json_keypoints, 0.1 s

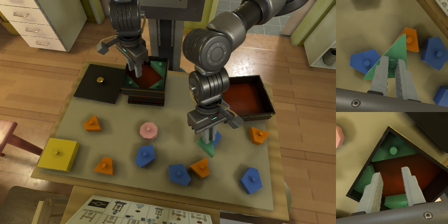R 462 -62 183, 3 -3 -100, -69 -72 0, 30. L 679 200 150, 32 19 -93, 53 -85 1, 12. Base. Camera 884 85 696, -46 -3 -89, -8 100 1
{"right": {"points": [458.8, -58.3, 303.0, 479.5, -43.5, 183.1, 445.0, -79.8, 183.1]}, "left": {"points": [641.2, 177.5, 261.6, 687.6, 186.6, 150.2, 670.7, 214.0, 150.0]}, "base": [0.0, 0.0, 0.000]}

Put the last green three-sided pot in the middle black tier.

{"right": {"points": [497.4, -93.5, 298.5, 521.4, -81.1, 178.9, 488.1, -118.6, 178.9]}, "left": {"points": [600.2, 145.9, 277.3, 645.5, 151.1, 165.4, 633.0, 177.3, 165.3]}, "base": [-0.1, 0.0, 0.000]}
